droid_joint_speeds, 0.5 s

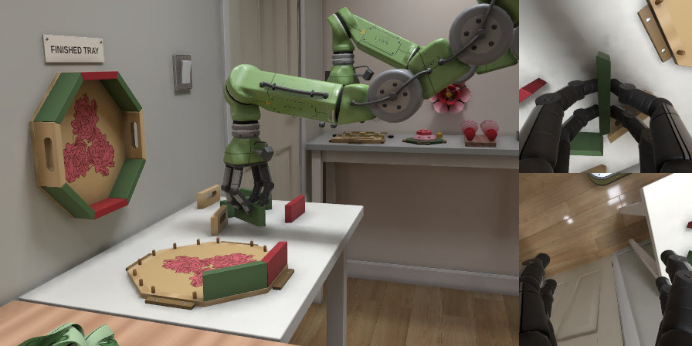R joints 4 -22 84 55 109 160 36, 475 -223 202, 0 0 -100, 34 94 0, 126, tips 18 -74 147, 18 74 147, -18 74 147, -18 -74 147. L joints -1 24 19 58 137 124 11, 598 187 59, 0 0 -100, 60 80 0, 7, tips 19 9 146, 18 -13 146, -18 -12 146, -18 11 146. Torso joints 763. Base. Camera 187 1211 351, 34 -92 -20, -94 -35 -2

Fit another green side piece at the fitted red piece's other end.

[0.00, 0.01, -0.01, -0.01, 0.00, 0.00, 0.00, 0.00, 0.000, 0.000, 0.000, 0.000, 0.000, 0.000, 0.000, 0.000, 0.000, 0.000, 0.000, 0.000, 0.34, -0.60, 0.53, 0.37, -0.36, 0.52, -0.85, 1.00, 0.000, 0.000, 0.000, 0.000, 0.000, 0.000, 0.000, 0.000, 0.000, 0.000, 0.000, 0.000, 0.000, 0.000, 0.000, 0.000]
